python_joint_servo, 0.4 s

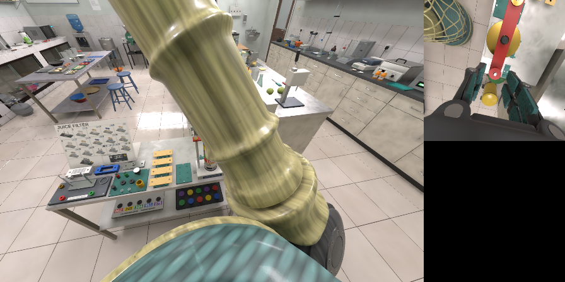R joints 145 -13 -47 128 49 -46 45, 497 -474 359, 0 0 -100, 86 -51 0, 44. Torso joints 710. Base. Head -41 44. Camera 113 -54 803, 55 -47 -69, -65 -76 0
arm.servo_j([2.536, -0.230, -0.818, 2.234, 0.849, -0.810, 0.790])
arm.gripper.move(0.044)
torso.move(0.710)
base.move(0.000, 0.000, 0.000)
head.move(-0.710, 0.768)

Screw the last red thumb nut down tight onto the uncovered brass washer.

arm.servo_j([2.583, -0.197, -0.832, 2.219, 0.760, -0.819, 0.693])
